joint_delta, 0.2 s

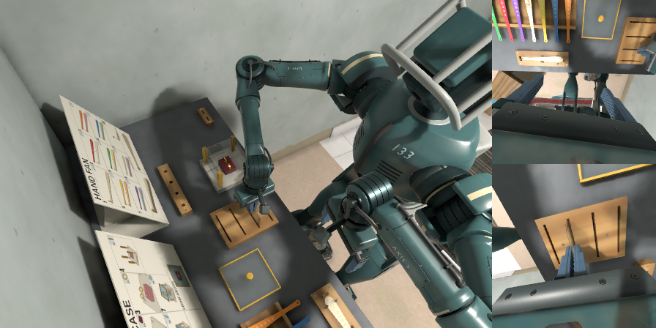R joints 86 29 -102 107 -98 78 -22, 409 -80 847, 1 0 -100, 98 20 1, 3. L joints 115 52 -87 130 117 -97 80, 307 172 1070, 0 0 -100, 0 -100 0, 110. Torso joints 369. Base. Camera 622 386 1768, -22 -55 -81, -95 32 4

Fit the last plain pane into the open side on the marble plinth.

R500500500500500500500497
